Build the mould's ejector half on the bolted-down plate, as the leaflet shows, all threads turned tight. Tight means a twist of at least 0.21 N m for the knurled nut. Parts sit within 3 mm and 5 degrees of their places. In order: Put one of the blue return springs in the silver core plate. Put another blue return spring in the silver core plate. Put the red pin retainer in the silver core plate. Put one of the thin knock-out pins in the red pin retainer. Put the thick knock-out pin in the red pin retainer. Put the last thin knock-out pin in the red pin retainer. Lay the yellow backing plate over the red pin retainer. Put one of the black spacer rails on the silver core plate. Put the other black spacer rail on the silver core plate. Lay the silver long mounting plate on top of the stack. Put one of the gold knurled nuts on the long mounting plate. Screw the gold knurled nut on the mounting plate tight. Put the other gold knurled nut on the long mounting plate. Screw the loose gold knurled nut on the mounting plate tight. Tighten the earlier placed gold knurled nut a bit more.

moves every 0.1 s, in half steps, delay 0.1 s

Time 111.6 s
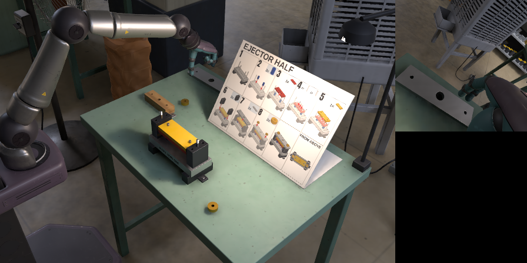C540 R506704590501600501575498566082t515498624i524595625m507595625r490540566l479539559e415629519

R552580584
R537576560
R523566534
R509544514
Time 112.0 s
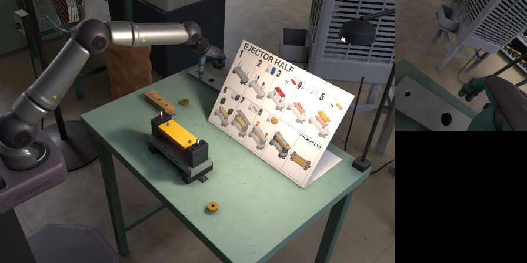C540 R514718603501600501574498567082t515498624i524595625m507595625r490540566l479539559e425643530

hold
hold
hold
hold
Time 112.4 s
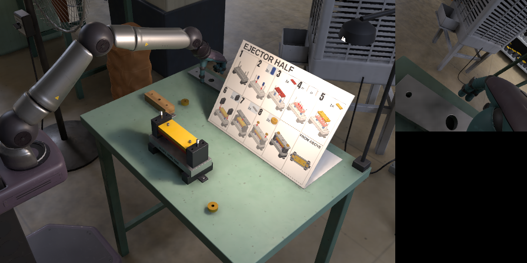C540 R515722604502600501574498567082t515498624i524595625m507595625r490540566l479539559e427646532

hold
hold
hold
R501498496
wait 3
R499498498
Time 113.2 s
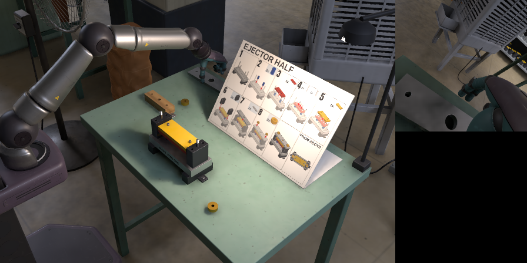C540 R515722604502600501574498567082t515498624i524595625m507595625r490540566l479539559e427646532

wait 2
R499512498t500505500i500495500m499494501
R498528500
R498536500500498502500t500505500i500495500m500495500
R498530500t500504500i500495500m500495500
R499518498t499504500i500495500m500495500
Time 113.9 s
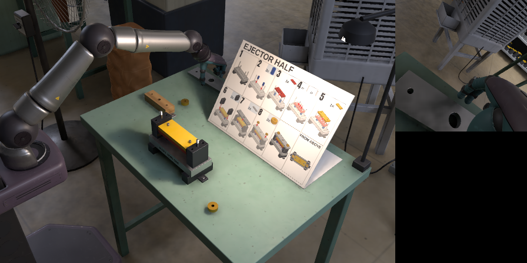C540 R515725604502600501574498567072t516503624i524590625m506590626r490540566l479539559e428647532

Rt499504500i500495500m500495500
Rt500505500i500495500m500495500
Rt500505500i500495500m500495500
Ri500495500m500495500
